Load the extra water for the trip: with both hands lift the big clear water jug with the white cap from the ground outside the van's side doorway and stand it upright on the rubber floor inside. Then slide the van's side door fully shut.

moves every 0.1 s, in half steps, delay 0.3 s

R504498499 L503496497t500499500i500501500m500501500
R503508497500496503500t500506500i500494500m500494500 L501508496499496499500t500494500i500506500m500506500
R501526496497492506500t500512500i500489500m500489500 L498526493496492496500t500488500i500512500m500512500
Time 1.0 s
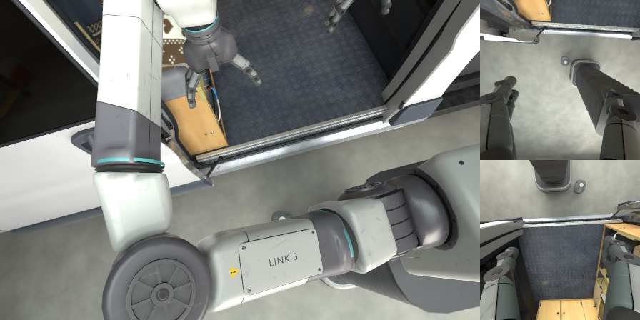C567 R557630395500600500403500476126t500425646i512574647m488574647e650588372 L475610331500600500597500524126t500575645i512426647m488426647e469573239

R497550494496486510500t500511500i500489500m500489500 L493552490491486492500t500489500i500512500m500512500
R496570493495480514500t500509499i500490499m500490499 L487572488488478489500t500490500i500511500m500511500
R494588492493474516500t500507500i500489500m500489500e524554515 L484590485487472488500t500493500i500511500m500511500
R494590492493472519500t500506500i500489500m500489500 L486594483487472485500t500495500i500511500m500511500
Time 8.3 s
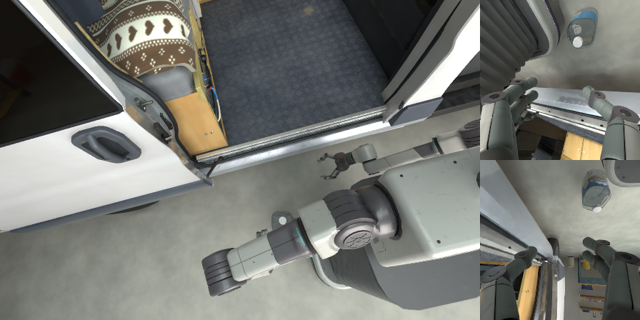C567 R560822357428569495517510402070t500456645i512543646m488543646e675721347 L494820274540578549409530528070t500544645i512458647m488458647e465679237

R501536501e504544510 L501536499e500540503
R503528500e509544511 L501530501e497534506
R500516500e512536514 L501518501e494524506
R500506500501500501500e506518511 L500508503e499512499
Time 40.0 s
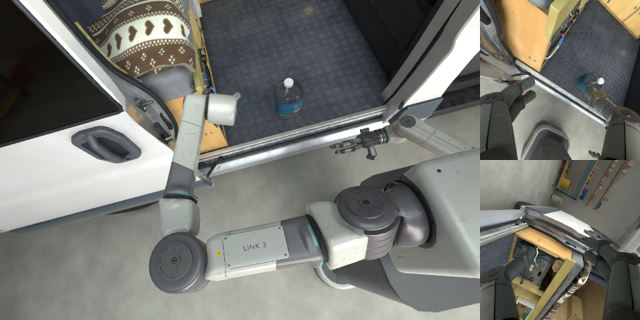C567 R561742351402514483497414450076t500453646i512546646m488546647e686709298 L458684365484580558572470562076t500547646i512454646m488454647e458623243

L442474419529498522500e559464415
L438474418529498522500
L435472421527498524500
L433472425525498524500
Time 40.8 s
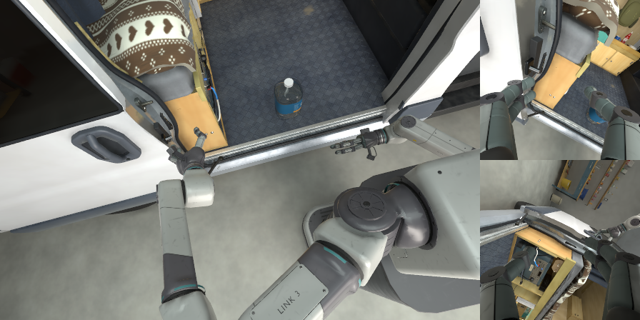C567 R561742351402514483497414450076t500453646i512546646m488546647e686709298 L428673331461540583580470552076t500547646i512454646m488454647e480606206

L418474438518502531500e501526490
L420474442516502532500e496534493
L424476449513502529500e487534502
L428478453512502528500
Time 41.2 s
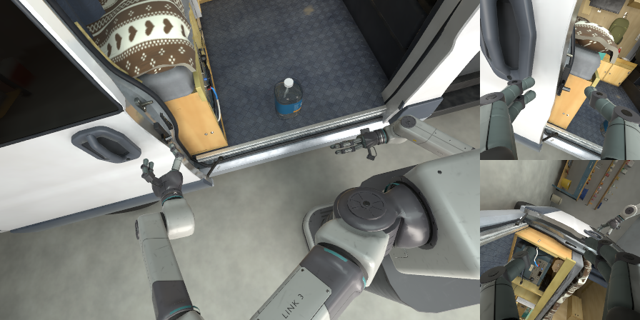C567 R561742351402514483497414450076t500453646i512546646m488546647e686709298 L411668316457518588586481546076t500547646i512454646m488454647e484604203

L443482464508502524500
L460486475506500517500
L480490489
hold
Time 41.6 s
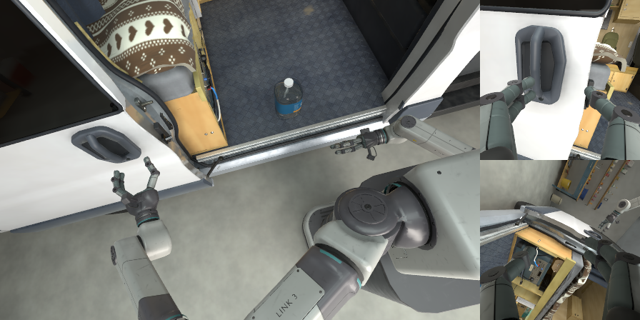C567 R561742351402514483497414450076t500453646i512546646m488546647e686709298 L394664305457500590590495543076t500547646i512454646m488454647e481611203

L504496501
L503496500500500503500
hold
L501498501500500500500
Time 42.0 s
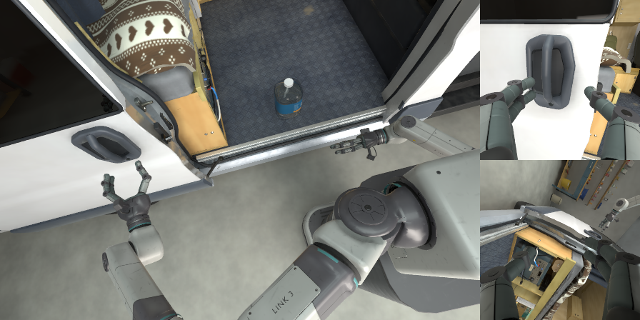C567 R561742351402514483497414450076t500453646i512546646m488546647e686709298 L390662303457496590590499543076t500547646i512454646m488454647e480613204

L501498501t500497500i500503500m500503500
L493496504t500495500i500505500m500505500
L480496512500500503500i500505500m500505500
L462504525t500495500i500505500m500505500
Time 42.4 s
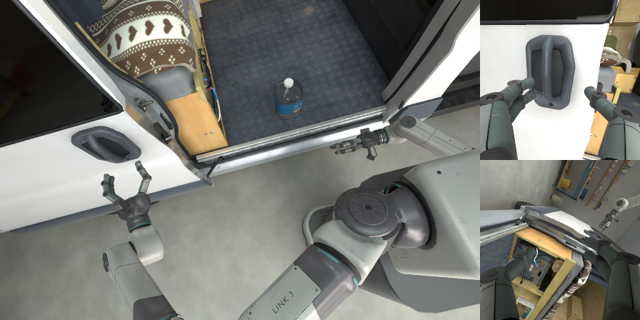C567 R561742351402514483497414450076t500453646i512546646m488546647e686709298 L390662303457496590590500543076t500547646i512454646m488454647e479613204

R501498501 L450510538499498501500t500495500i500505500m500505500
L454508542t500495500i500505500m500505500
L468502539t500495500i500505500m500505500
L482498533t500495500i500505500m500505500
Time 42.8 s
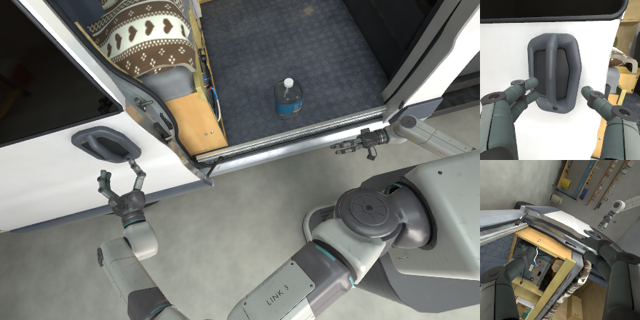C567 R561742351402514483497414450076t500453646i512546646m488546647e686709298 L384663307457495590590501543065t500541646i512459646m488460647e476615208

L488494533t500495500i500505500m500505500e485514522
L491494533t500495500i500505500m500505500
L491494530t500495500i500505500m500505500
L496496518t500495500i500505500m500505500
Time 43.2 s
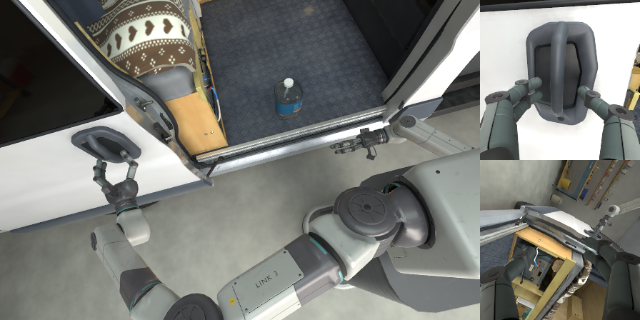C567 R561742351402514483497414450076t500453646i512546646m488546647e686709298 L377665315456496590590501544055t500536646i512464646m488465647e469618216

Lt500495500i500505500m500505500
Lt500495500i500505500m500505500
L501496504t500495500i500505500m500505500
Lt500496500i500505500m500505500
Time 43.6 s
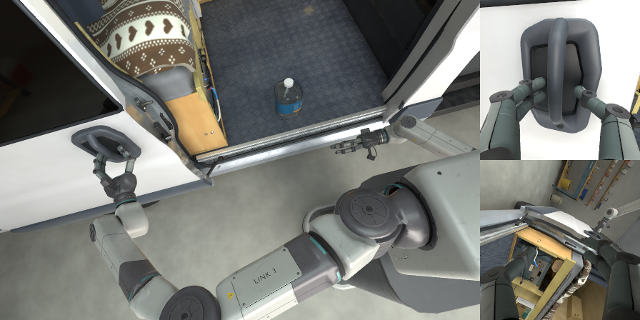C567 R561742351402514483497414450076t500453646i512546646m488546647e686709298 L375664320457496590590501544042t500529645i512471646m488471647e467620220

Lt500496500i500505500m500505500
L503496503t500496500i500499500m500501500
Lt500496501i500499500m500499500
Lt500496501
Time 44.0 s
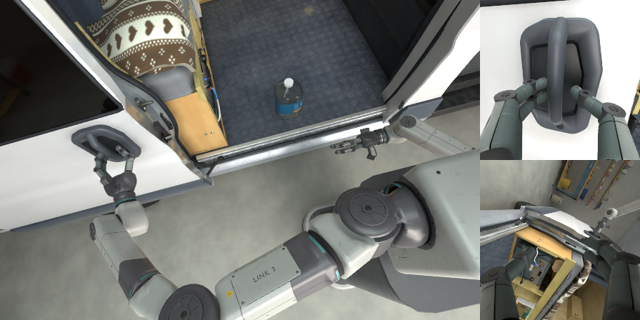C567 R561742351402514483497414450076t500453646i512546646m488546647e686709298 L375664320456496590590501544031t500524645i512476647m488476647e467620220

L503496503t500496501
Lt500495500
Lt500495500
Lt500495500
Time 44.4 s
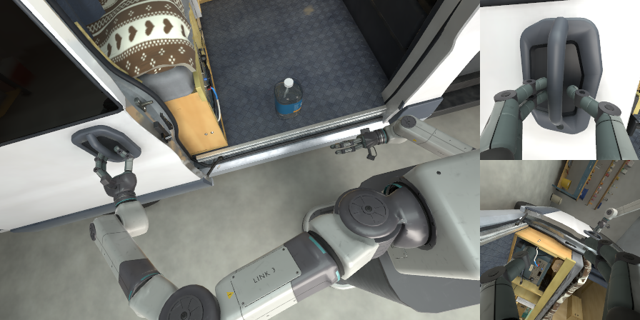C567 R561742351402514483497414450076t500453646i512546646m488546647e686709298 L375664320456496590590501544027t500518646i512475647m488475647e467620220

Lt500495500
Lt500496500
Lt500496500
Lt500501500i500501500m500502500
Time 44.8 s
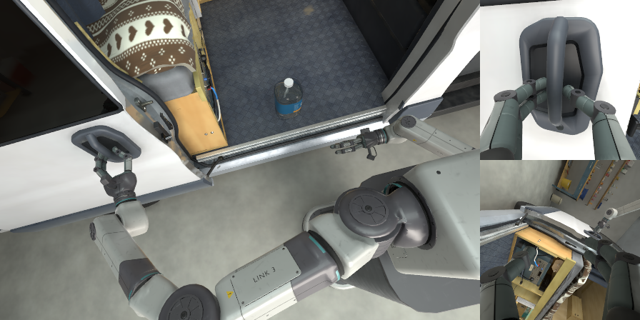C567 R561742351402514483497414450076t500453646i512546646m488546647e686709298 L375664320456496590590501544020t500512645i512475647m488475647e467620220

Lt500490495i500510497m500510497
L507496504500502500500t500481489i500518494m500518494
L514496505500504500500t500475485i500522492m500522492
L527498507501506501500t500479487
L538498506501508501500t500482489i500522492m500523491
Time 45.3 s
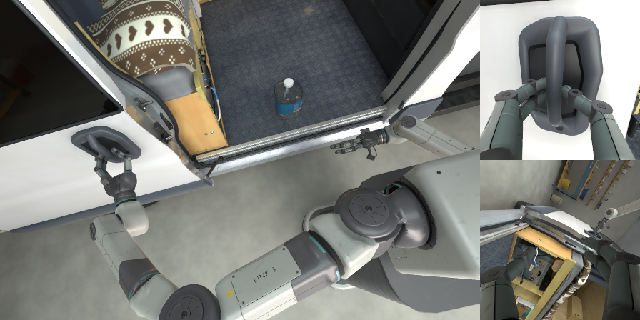C567 R561742351402514483497414450076t500453646i512546646m488546647e686709298 L375664321456496590590501544013t500507644i512477646m488477646e467620220

L557498510501512501500t500483489i500522492m500523492
L577498513503516503500
L592498517504520501500t500487491e510500484
R508496500500500503500 L607498522504522501500e510500484
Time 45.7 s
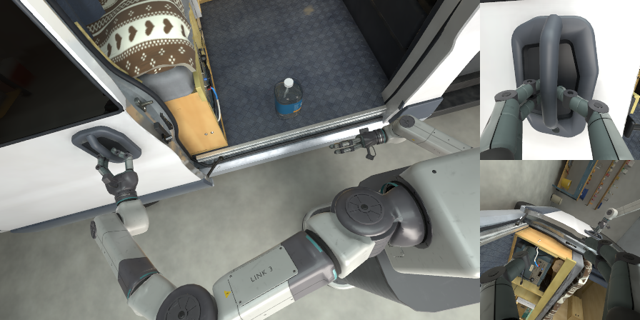C567 R560742351403514483496414450076t500453646i512546646m488546647e686709298 L377664322460495591592501540007t500499640i512475646m488475647e467619219

R508496500 L618498527504524501500t500490492m500527491e510496487
L625498529506526500500e511496486
L631498531507528501500e508500489
L629498533507528501500t500491493e504502493
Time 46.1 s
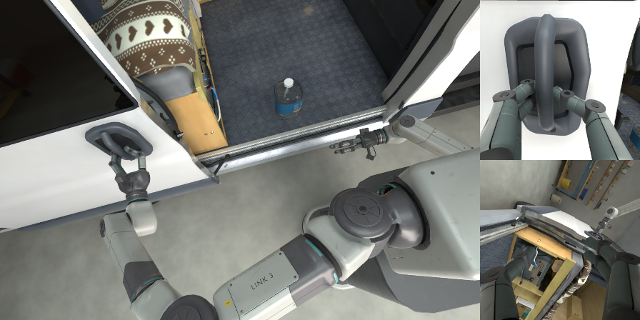C567 R560742351402513483497414450076t500453646i512546646m488546647e686708298 L391664324471492595596501529005t500494639i512473647m488473647e469618216

L629500533508528500500m500524493e504504493
L627500533507526498500e501500499
L627500533506524500500i500520493m500521495e500502500
R503500500 L627500533506524500500t500489492m500518496e500506500
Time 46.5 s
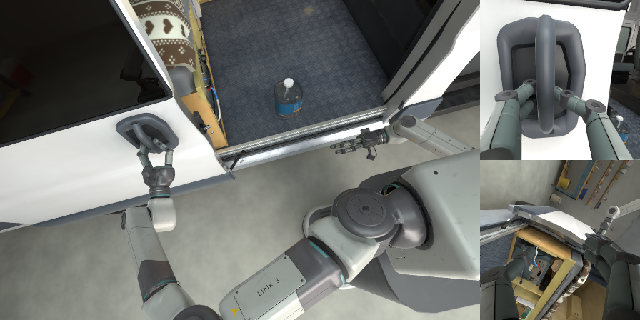C567 R561742351402513483497414450076t500453646i512546646m488546647e687709298 L414664330488489599599501512000t500495638i512477646m488477644e472617213

L627500533507524498500e497506503
L625500531507522498500t500492494i500517494e494508506
L626500530507520498500t500494496e493508507
L631500531507518498500m500515497e492512509
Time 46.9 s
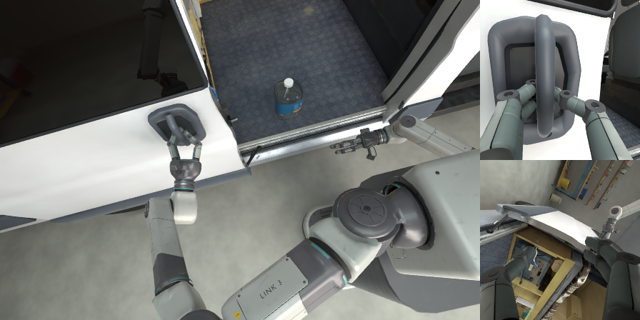C567 R561742351402513483497414450076t500453646i512546646m488546647e686708298 L438664336504485599600501496000t500493637i512481645m488482643e473617211

L635500533506518497500e490514510
L635500533504518499500e486516517
L635500535506516497500e481516523
L634500534506516497500e478522529
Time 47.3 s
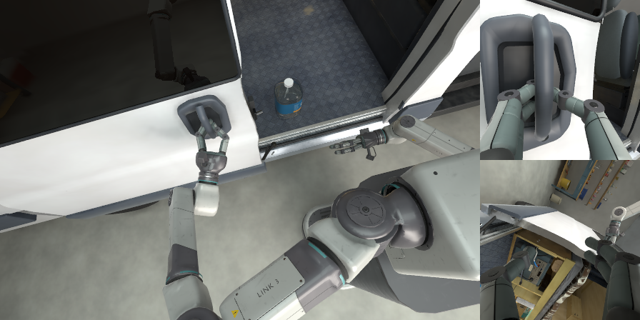C567 R560742351402513483497414450076t500453646i512546646m488546647e686709298 L460664341516481597599501484000t500491636i512482644m488484642e472618212

R501498501 L632500533506514497500
L629500533506512497500
L627500533504512496500
L625500531503512497500
